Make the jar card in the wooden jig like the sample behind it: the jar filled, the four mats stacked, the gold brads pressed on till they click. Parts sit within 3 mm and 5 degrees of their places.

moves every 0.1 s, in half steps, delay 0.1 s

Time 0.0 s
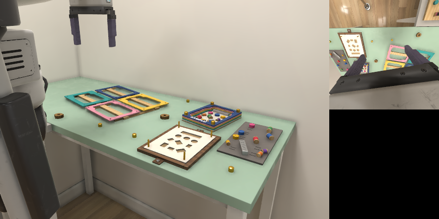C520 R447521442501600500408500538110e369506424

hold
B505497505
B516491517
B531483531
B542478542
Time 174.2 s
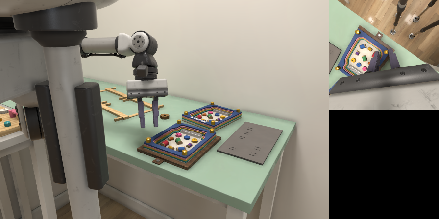C520 R488572418510592462403500475026e395528463

R526468557500442500500
R520488543500458500500
R512498528500472500500
R506500514500484500500
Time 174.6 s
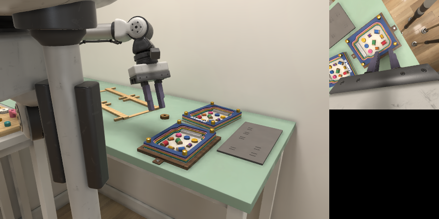C520 R493565429523592469419500441026e390520458

R503500506
hold
hold
hold
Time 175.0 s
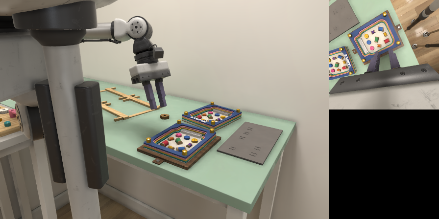C520 R494565431525592470424500435026e389519457

hold
hold
hold
hold
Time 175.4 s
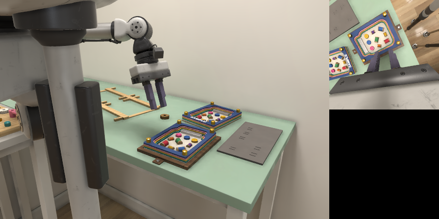C520 R494565431525592470424500435026e389519457

hold
hold
hold
hold
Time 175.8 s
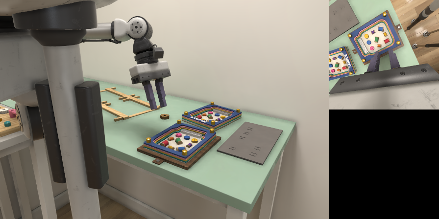C520 R494565431525592470424500435026e389519457

done
